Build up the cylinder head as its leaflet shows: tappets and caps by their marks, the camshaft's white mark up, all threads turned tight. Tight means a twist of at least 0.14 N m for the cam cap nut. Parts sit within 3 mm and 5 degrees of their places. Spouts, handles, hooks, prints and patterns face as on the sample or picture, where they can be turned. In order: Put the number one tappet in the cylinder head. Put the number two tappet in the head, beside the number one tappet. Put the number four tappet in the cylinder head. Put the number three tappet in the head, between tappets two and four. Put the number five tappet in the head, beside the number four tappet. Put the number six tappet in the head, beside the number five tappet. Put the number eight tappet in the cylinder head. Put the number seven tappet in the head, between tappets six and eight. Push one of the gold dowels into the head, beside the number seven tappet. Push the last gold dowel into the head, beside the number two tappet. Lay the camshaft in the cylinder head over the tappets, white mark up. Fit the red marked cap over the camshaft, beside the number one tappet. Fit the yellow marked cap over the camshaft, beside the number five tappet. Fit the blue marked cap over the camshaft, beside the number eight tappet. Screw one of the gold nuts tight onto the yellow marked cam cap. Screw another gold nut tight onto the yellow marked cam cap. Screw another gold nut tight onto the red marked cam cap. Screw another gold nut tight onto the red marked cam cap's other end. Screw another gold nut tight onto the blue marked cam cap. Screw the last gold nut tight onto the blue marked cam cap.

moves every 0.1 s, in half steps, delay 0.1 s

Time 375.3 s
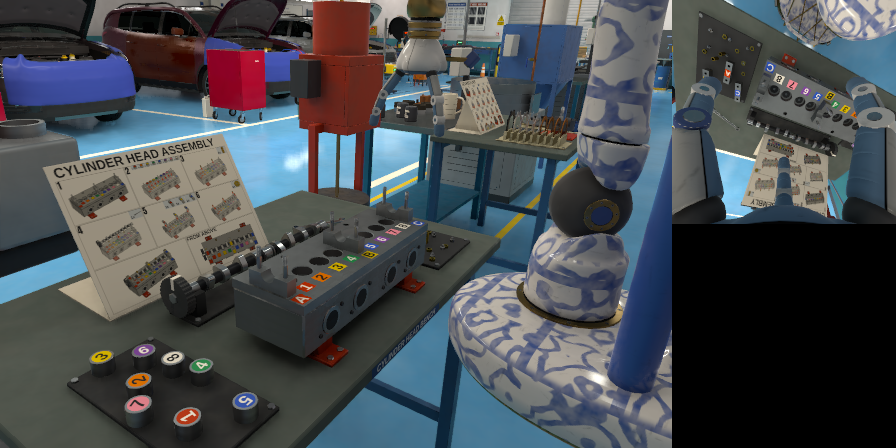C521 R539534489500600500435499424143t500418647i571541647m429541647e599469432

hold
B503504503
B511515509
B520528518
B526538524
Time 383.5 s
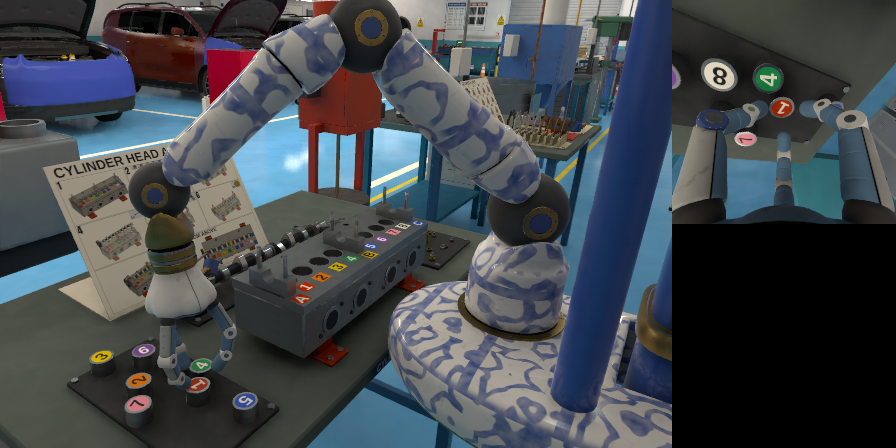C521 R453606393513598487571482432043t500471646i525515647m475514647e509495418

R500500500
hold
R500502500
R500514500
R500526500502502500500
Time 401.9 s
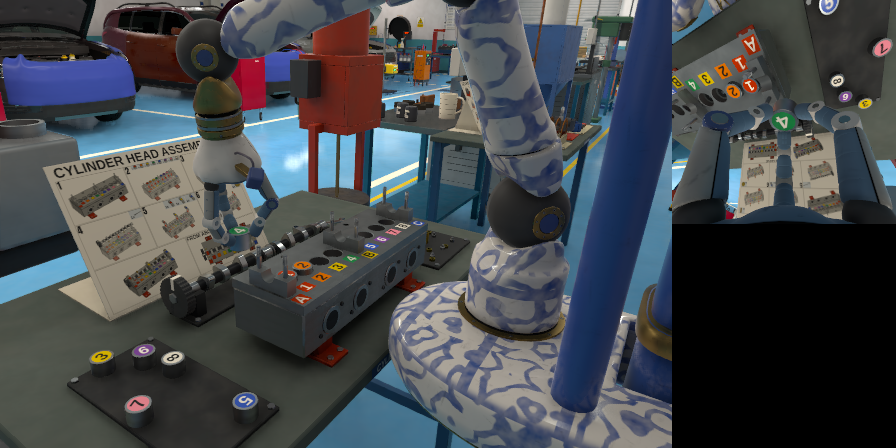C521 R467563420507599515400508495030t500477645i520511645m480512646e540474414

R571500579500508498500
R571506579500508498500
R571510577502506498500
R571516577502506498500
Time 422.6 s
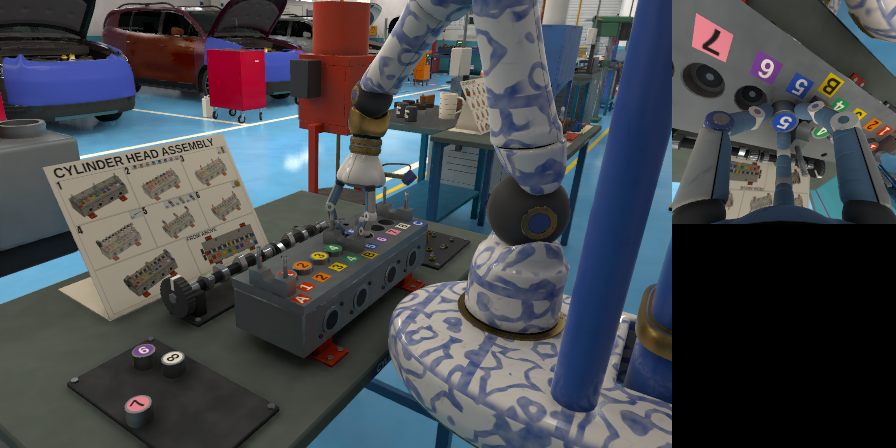C521 R511584472490598486443482420031t500477646i520511646m479512647e550471426

R502498502t500499500i501501500m499500500
Rt500498500i501501500m499501500
Rt500498500i502501500m498501500
Rt500496500i504502500m497502500
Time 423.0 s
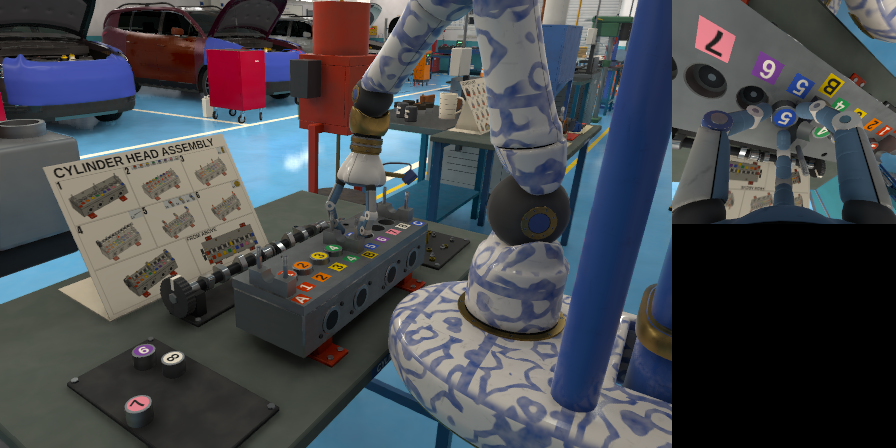C521 R511584472490598486443482420034t500475646i521512646m477513647e550471427

hold
Rt500497500
R500496500i501501500
R502478502
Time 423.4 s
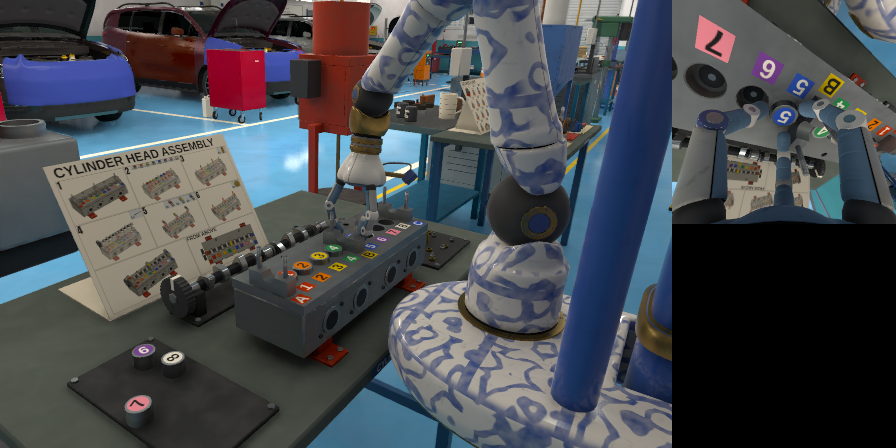C521 R511584472490598486443482420042t500471646i525514647m475514647e550471427

R502456504
R502438504
R500428502
R500430498
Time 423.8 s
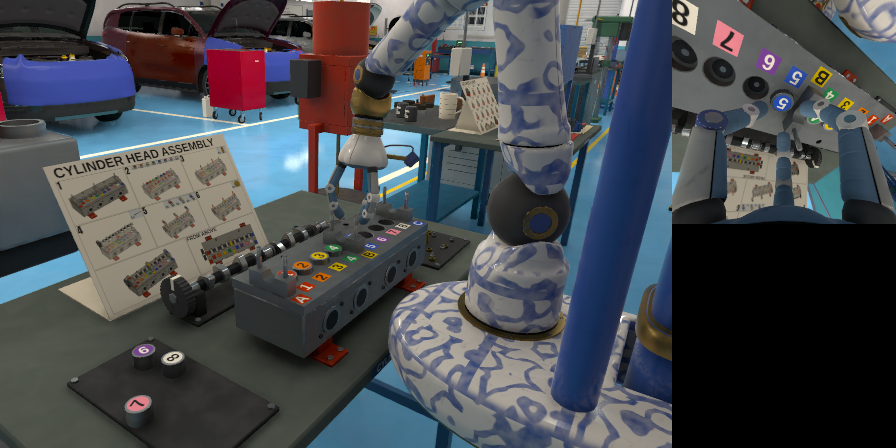C521 R511574473490598486443482419043t500471646i525514647m474514647e558470426

R498436498
R498448498
R498462498
R500480498
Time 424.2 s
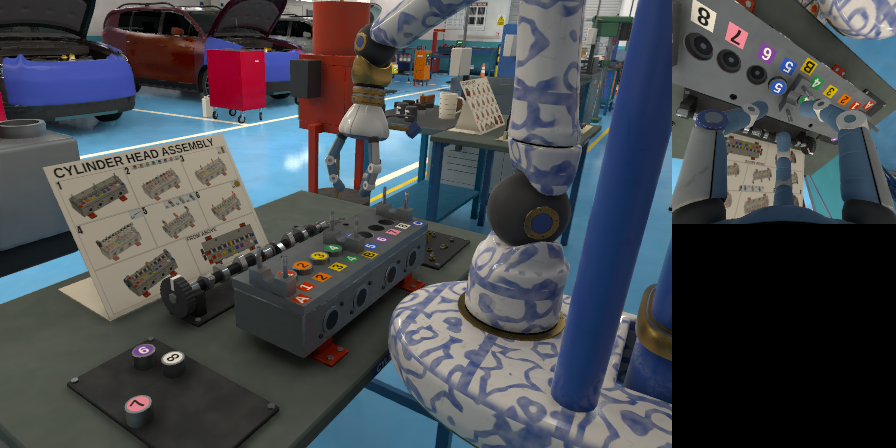C521 R511561472490598486443482419043t500471646i525514647m474514647e568469425

hold
hold
R498500500
R490498501502502498500
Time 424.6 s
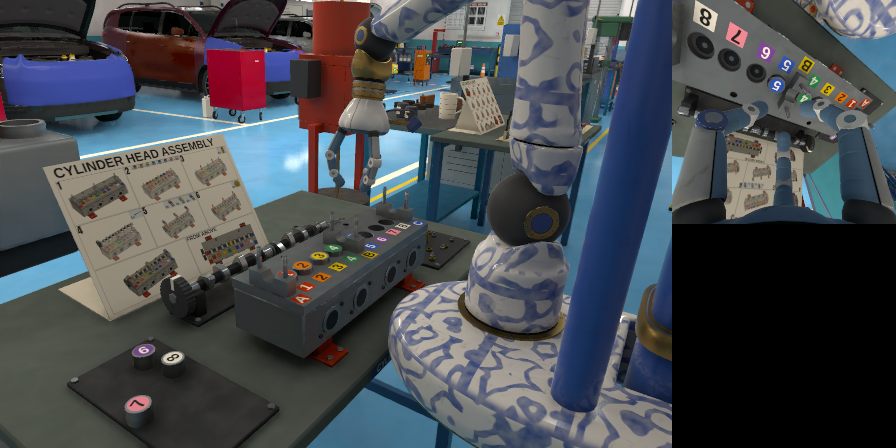C521 R511559472490598485444482419043t500471646i525514647m474514647e569469425

R466492504507504493500
R430486502515508488500
R390484492521514486500
R354490472525516487500e398518487
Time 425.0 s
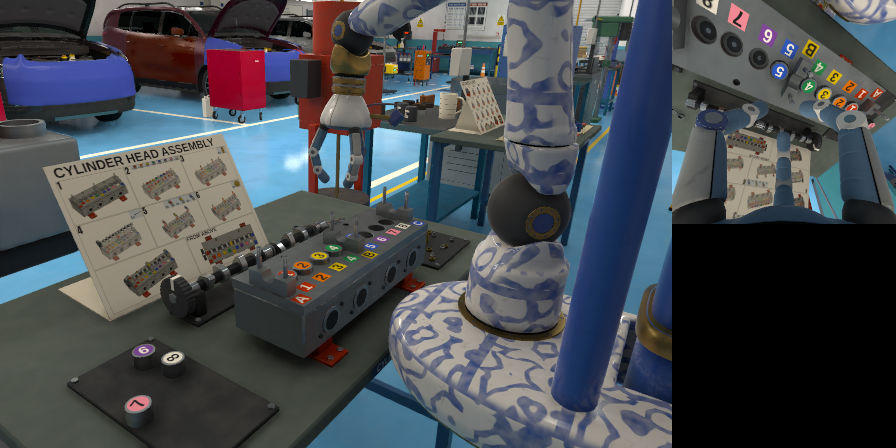C521 R501557473496600493439492421043t500471646i525514647m474514647e563469425

R325504443525518489500e384530487
R307524409522520496500e374542486
R307546374516522500500e374554486
R320562347507524505500e380564485
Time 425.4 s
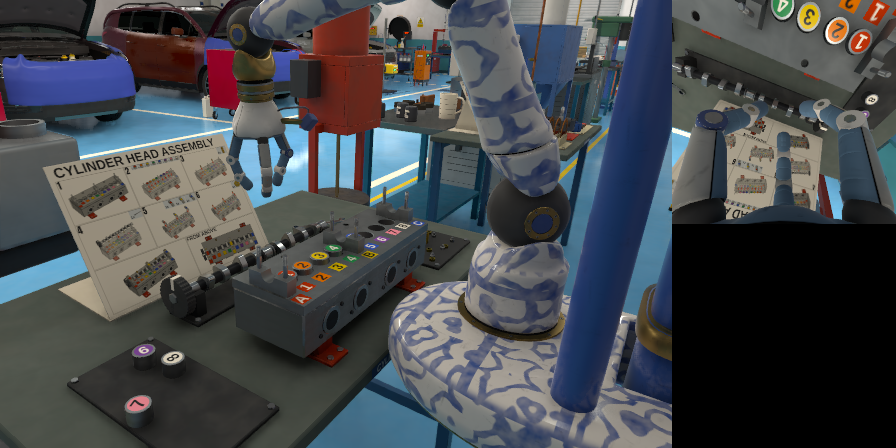C521 R464560458504600509429509430043t500471646i525514647m474514647e538475422

R345570334497526510500e394570488
R377568339489526511500e412568490
R408558359487526509500e431562494
R438544392487522508500e451548497
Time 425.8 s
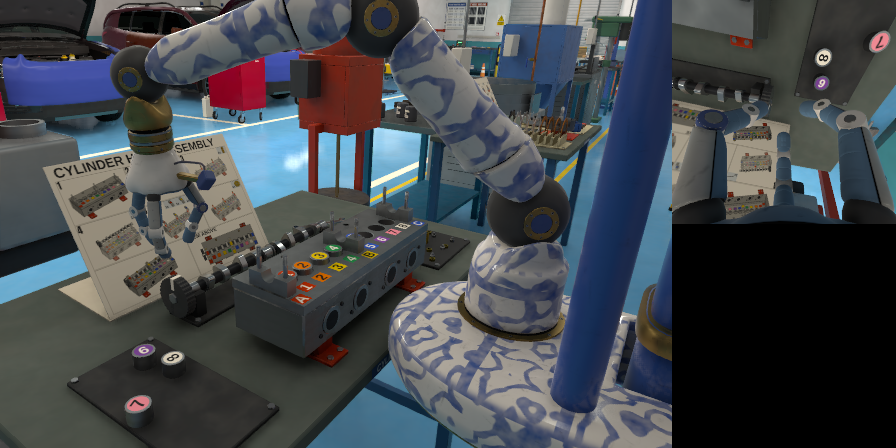C521 R434575425502600507417506445043t500471646i525514647m474514647e514490418

R464528430489514505500e472530501
R484512468492506503500
hold
R500498500
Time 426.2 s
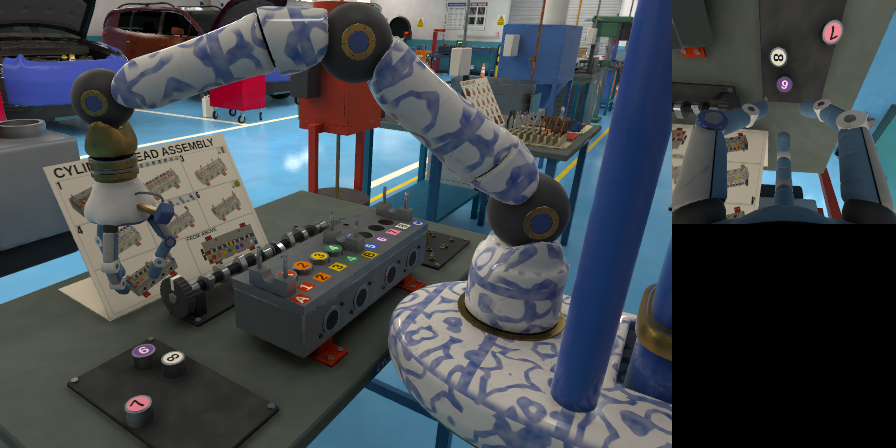C521 R427580412501600501412501453043t500471646i525514647m474514647e506498418

hold
hold
hold
R502522500
R502546502
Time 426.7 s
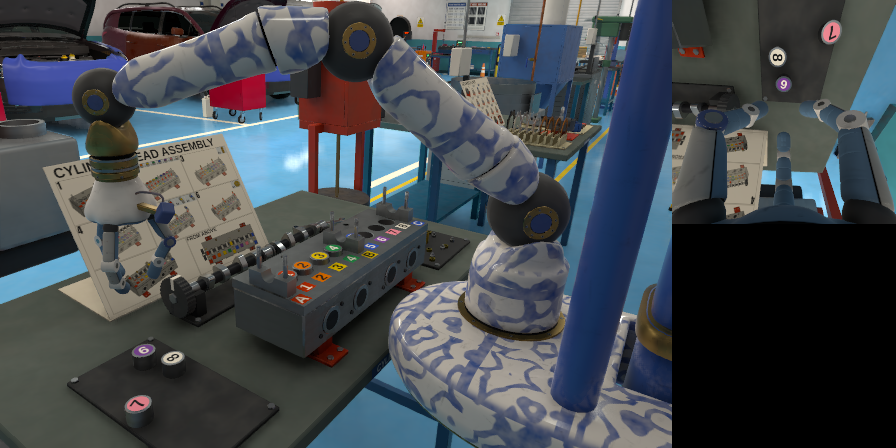C521 R427580412500600500412500452043t500471646i525514647m474514647e506498418

R502568502
R502576502498502500500
R502574502
R502566502
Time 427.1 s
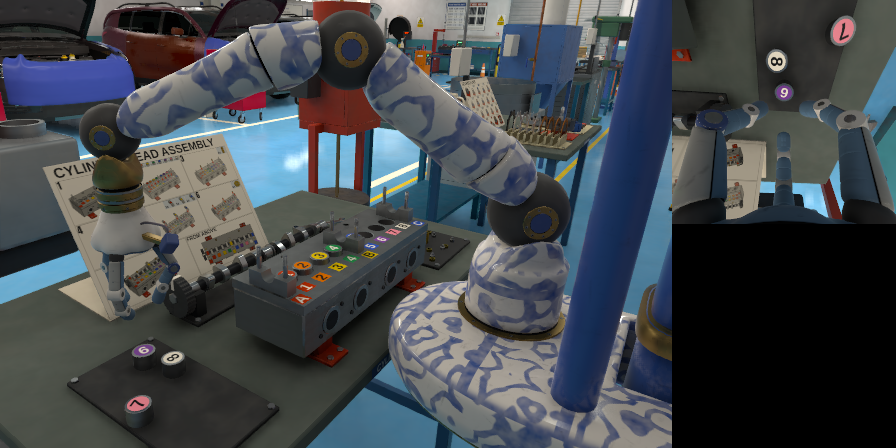C521 R428593412500600500412500453043t500471646i525514647m474514647e504501418

R500554502
R502540502
R502520502
hold
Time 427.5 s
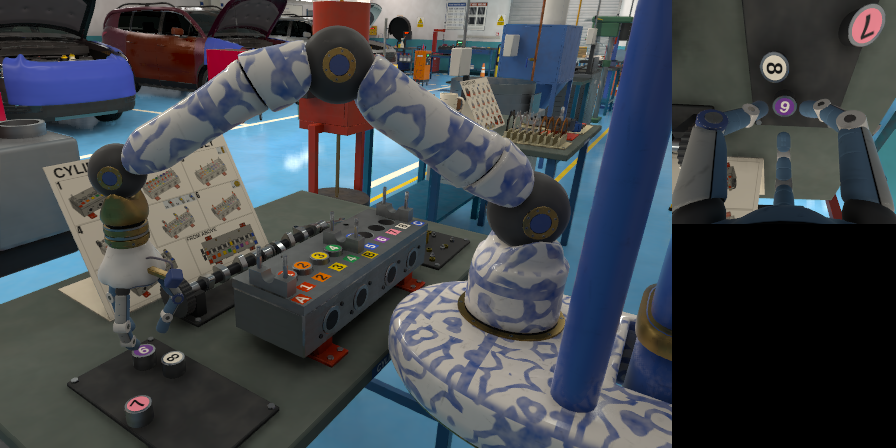C521 R428605412500600499412500453043t500471646i525514647m474514647e501505419

R500500500
hold
R500502500
R500514500
R500526500
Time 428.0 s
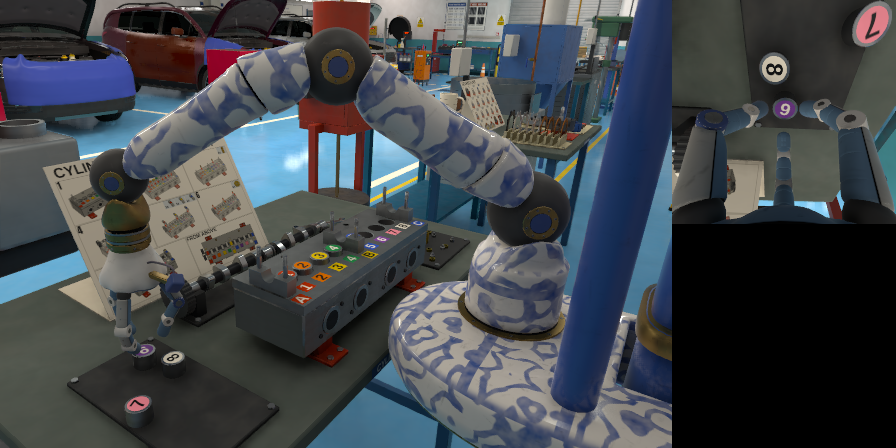C521 R428606412500600499412500453043t500471646i525514647m474514647e501505419

R500530500
R500526500t500502500i498499500m503499500
R500518500t500508500i496498500m505498500
R500508500t500510500m505497500
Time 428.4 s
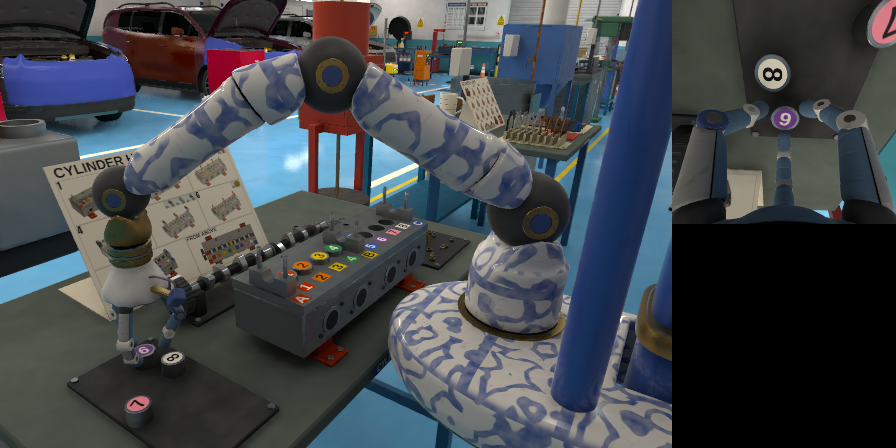C521 R428612412500600499412500453040t500472646i524514647m476514647e499508419

Rt500504500i496498500m505497500
Rt500499500i498499500m502499500
Rt500504498i493495497m508496496
Rt500511496i487492494m514492493
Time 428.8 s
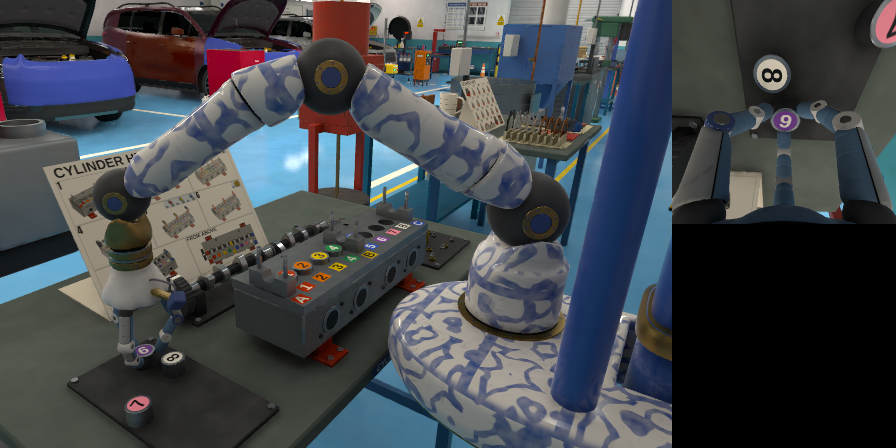C521 R428612412500600499412500453033t500477647i522513647m479512647e499508419

R500494500t500515494i482490491m518490491
R500472500
R502444502
R515422510500498500500
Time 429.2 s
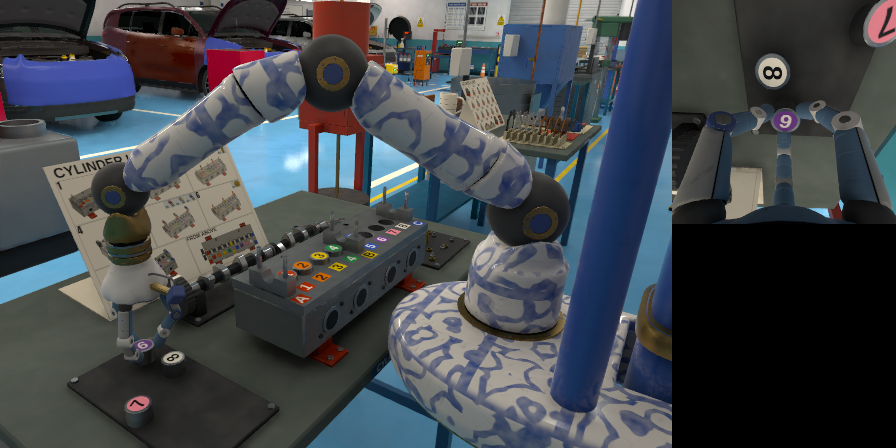C521 R428609412500600499412500453029t500479646i521512646m480511646e499507419

R528412521500496500500
R546418535500496500500
R559428546500496500500
R570438553500496500500
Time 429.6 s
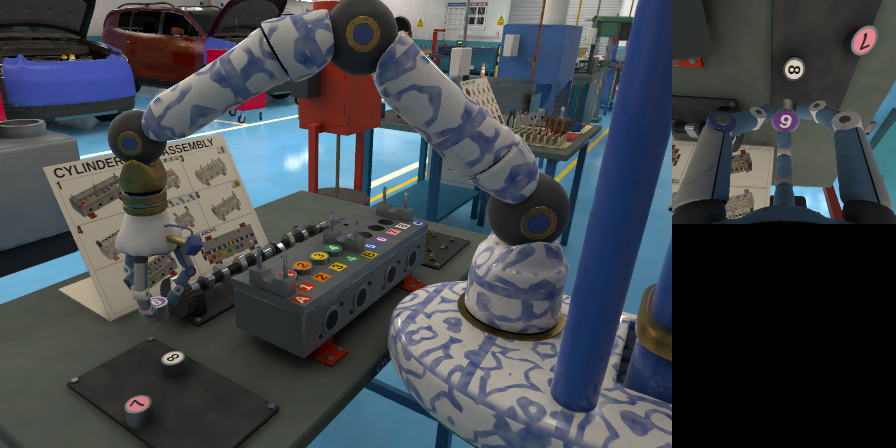C521 R435591418499600499413499451029t500479646i521512646m480511646e508496421

R575446556500494498500
R577452558500494498500
R579456560500496498500
R581460561502496498500
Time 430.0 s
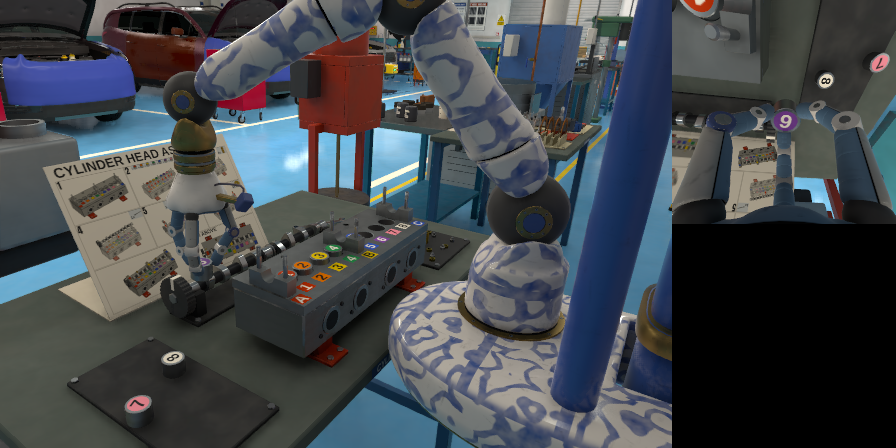C521 R451580430499600499415498448029t500479646i521512646m480511646e523483426

R581464561502494498500
R583466563500494498500
R584466565500496498500
R583466563500496498500
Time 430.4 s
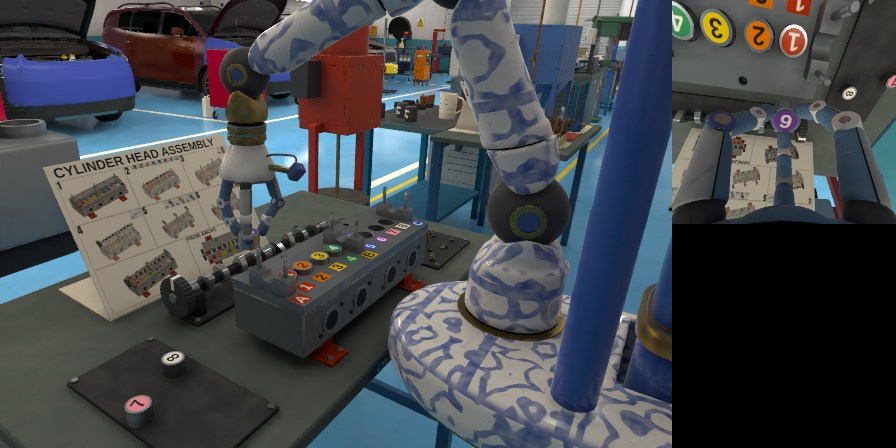C521 R468572443499600499417498445029t500479646i521512646m481511646e539475428

R581468561500496498500
R583470563502494498500
R584472565502494498500
R586474565500496498500
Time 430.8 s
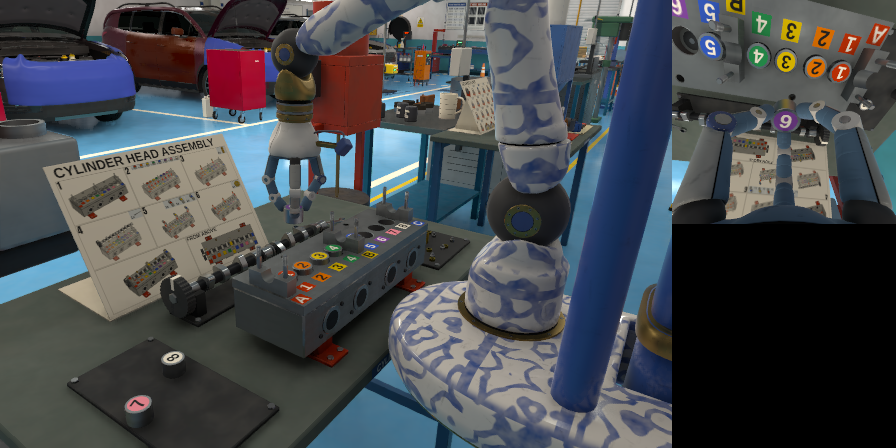C521 R485566456499600500419499442029t500479646i521512646m481511646e553470426

R586478565500496498500
R586486565500496498500
R586496565502494498500
R579516564502494498500
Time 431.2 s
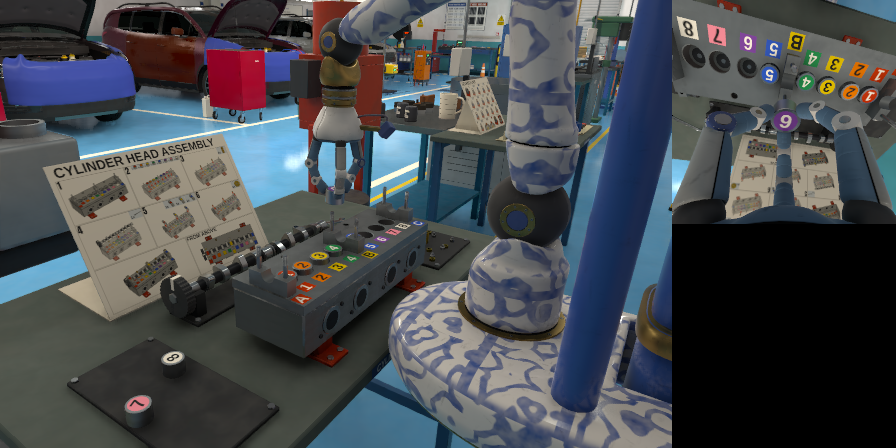C521 R503562470499600499421498439029t500479646i521512646m481511646e563469424

R571540557500496498500
R546560537500496498500
R522570518
R507562505502498500500
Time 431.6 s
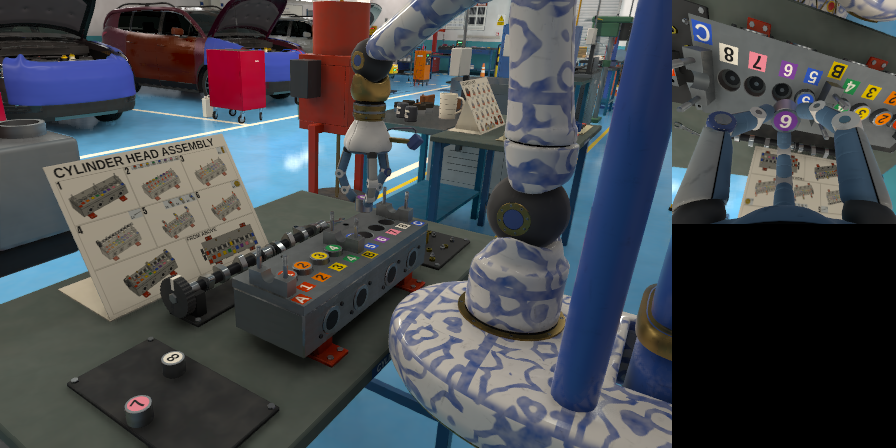C521 R516571480499600499423499436029t500479646i521512646m481511646e564469425

R502548502502498500500
R502526500
hold
hold
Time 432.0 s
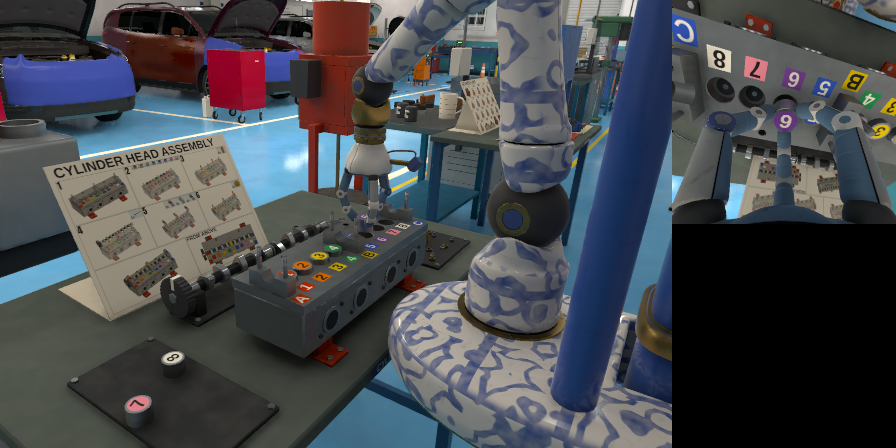C521 R517580480499600500423499436029t500479646i521512646m481511646e560470429

hold
R498506500500502500500i483489491m516490492
R498514500500504500500
R498518500
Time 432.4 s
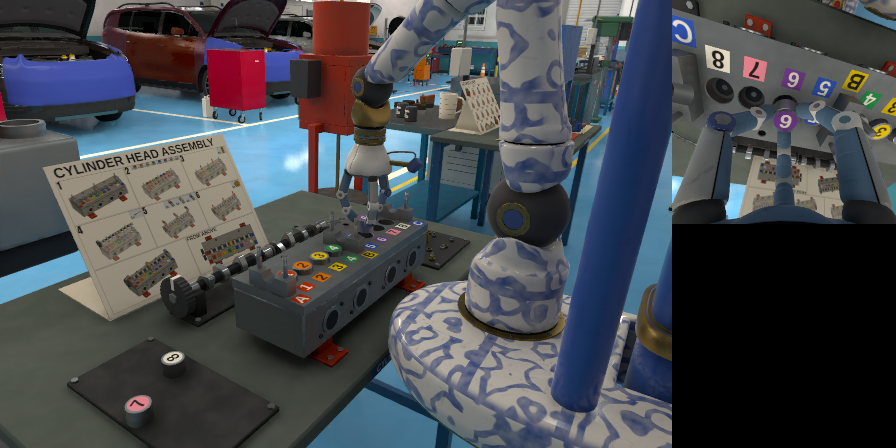C521 R516581480499600500423499437029t500479646i521512646m480511646e560470429

R500520500
R500520500
R500520500
R498514500
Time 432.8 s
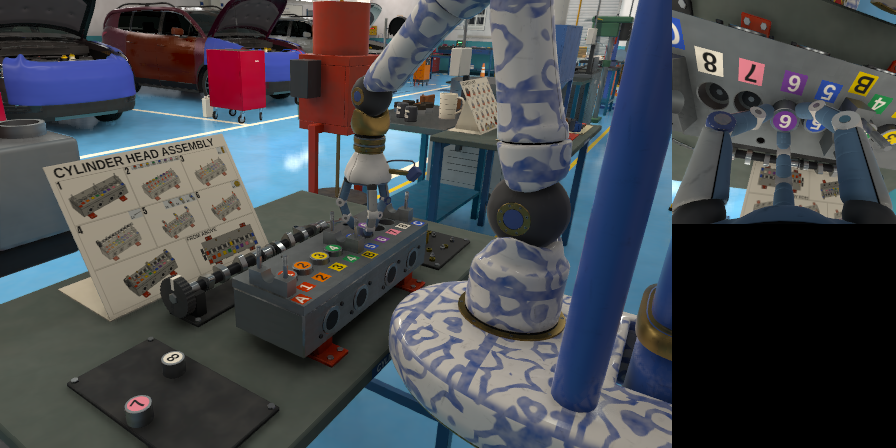C521 R516585480499600500422499437029t500479646i521511646m480511646e558470431

hold
hold
Rt500507497i491495496m508495496
R500498500t500501500i499500500m501500500
Rt500499500i501500500m499500500
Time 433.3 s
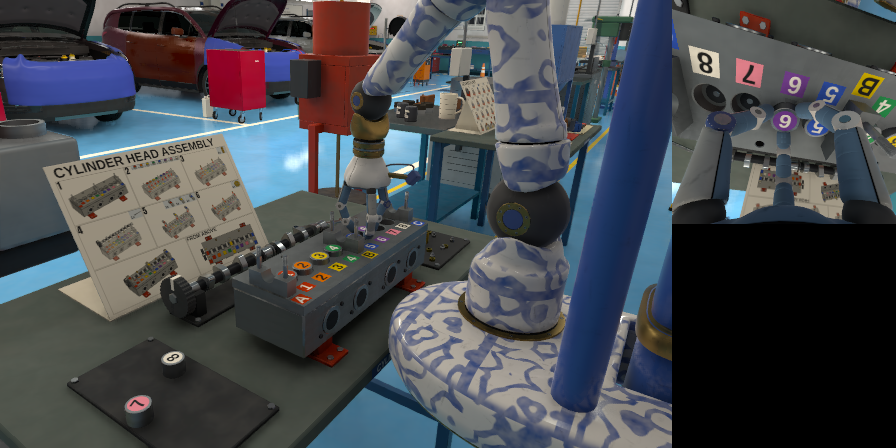C521 R516586480500600500422500437031t500478646i521512646m480511646e557471432

R500498500t500499500i501501500m499501500
Rt500498500i501501500m499501500
Rt500498500i502501500m498501500
Rt500497500i503501500m497502500
Rt500497500i502501500
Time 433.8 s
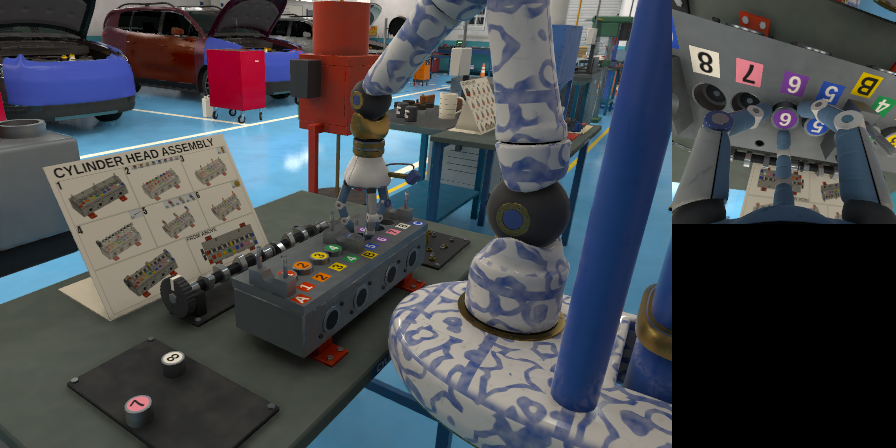C521 R516586480499600500422499437035t500475647i523513646m478512647e557471432

R500498500t500499500i499500500m500501500
R500478500t500498500i500501500m498501500
R498450500t500498500
R487426487i501501500
